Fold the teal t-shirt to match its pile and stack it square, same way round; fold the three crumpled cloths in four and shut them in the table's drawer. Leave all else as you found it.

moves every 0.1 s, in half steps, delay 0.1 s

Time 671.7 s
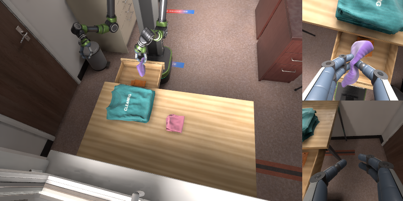C563 R328774501487571431401498516027t500477646i512521647m488521647e374775593 L451769472499594467400502507000t500510646i512495647m488495648e491770553

L434526540500506500500
L434528540501506502500
L434528540501508502500
L434528540
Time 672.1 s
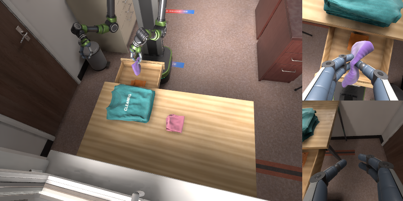C563 R328774501487571431401498516027t500477646i512521647m488521647e374775593 L440774478498594467401502511000t500510646i512495647m488495648e489772558

L434528540500508500500
L434532540500506500500
L436534539501506502500
L438538537
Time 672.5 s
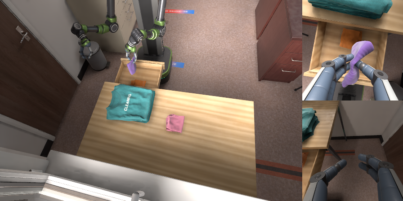C563 R328774501487571431401498516027t500477646i512521647m488521647e374775593 L429779484497595468401502515000t500510646i512495647m488495648e486773562

L442542535501504504500
L445548534
L447550534499502504500
L449554533499500504500
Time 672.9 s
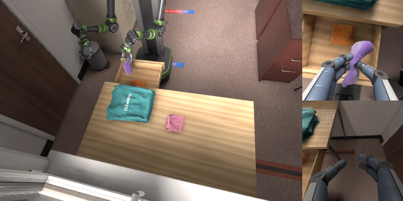C563 R328774501487571431401498516027t500477646i512521647m488521647e374775593 L419786490495595468401501517000t500510646i512495647m488495648e485774566

L451552531
L458546529501500504500
L469536521
L483520513
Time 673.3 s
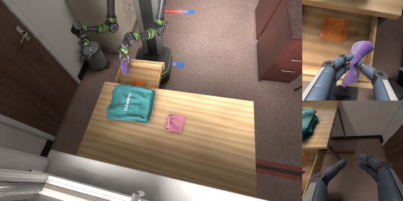C563 R328774501487571431401498516027t500477646i512521647m488521647e374775593 L410795495494595468401499517000t500510646i512495647m488495648e485774569

L491508507501500502500
hold
hold
L502498501
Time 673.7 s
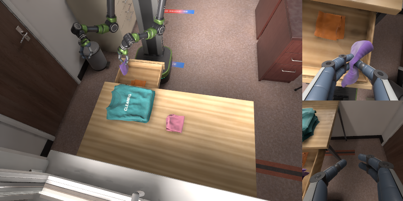C563 R328774501487571431401498516027t500477646i512521647m488521647e374775593 L407797497493595469401498517000t500510646i512495647m488495648e485775570

hold
L502500501
L502506501
L504514501501500502500
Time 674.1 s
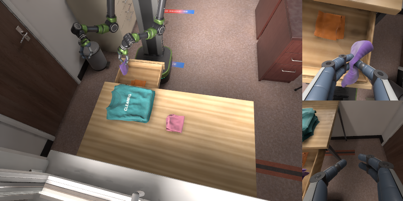C563 R328774501487571431401498516027t500477646i512521647m488521647e374775593 L407797497493595469401498517000t500510646i512495647m488495648e485775570

L506524500501500504500
L508530500502500506500
L512534499502500506500
L516532499500500508500
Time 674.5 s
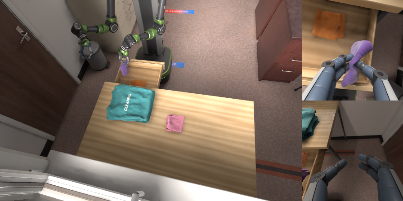C563 R328774501487571431401498516027t500477646i512521647m488521647e374775593 L408801497491595469401496517000t500510646i512495647m488495648e486775571

L522528498501500510500
L526524497503500510500
L530524496503500510500
L531524493503500510500
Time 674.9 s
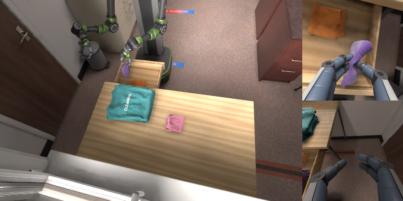C563 R328774501487571431401498516027t500477646i512521647m488521647e374775593 L411806496486594470402491517000t500510646i512495647m488495648e490776574

L532524495503500512500
L532524495503500512500
L532522495504500513500
L532524495504500513500
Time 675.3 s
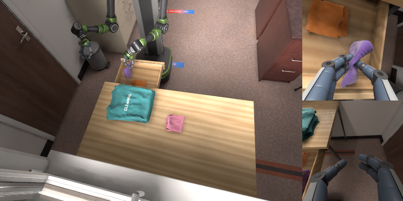C563 R328774501487571431401498516027t500477646i512521647m488521647e374775593 L415810495481594472402485516000t500510646i512495647m488495648e494777576

L532524495504500513500
L529524494504500513500
L530524496504500513500
L530524496504500513500
